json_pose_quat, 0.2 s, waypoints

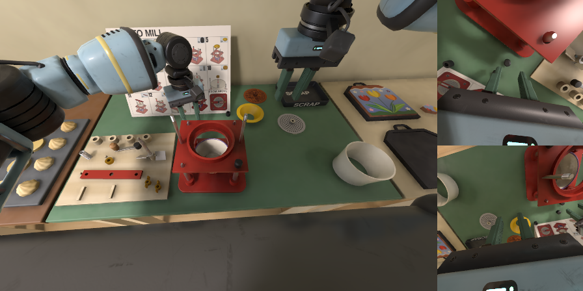R 470 -185 236, 0 0 -100, 0 100 0, 31. L 565 68 77, -14 -5 -99, -34 94 0, 36. Base. Head -4 56. Camera 194 -6 453, 55 -4 -83, -7 -100 0
{"right": {"position": [0.470, -0.185, 0.236], "rotation": [0.002, 0.002, -1.000, -0.002], "gripper": 0.031}, "left": {"position": [0.565, 0.068, 0.077], "rotation": [0.071, 0.169, -0.983, 0.015], "gripper": 0.036}, "base": [0.000, 0.000, 0.000], "head": [-0.065, 0.984]}

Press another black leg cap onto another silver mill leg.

{"right": {"position": [0.496, -0.209, 0.223], "rotation": [-0.001, 0.002, -1.000, 0.000]}, "left": {"position": [0.565, 0.059, 0.075], "rotation": [0.070, 0.170, -0.983, 0.017]}, "head": [-0.065, 0.982]}
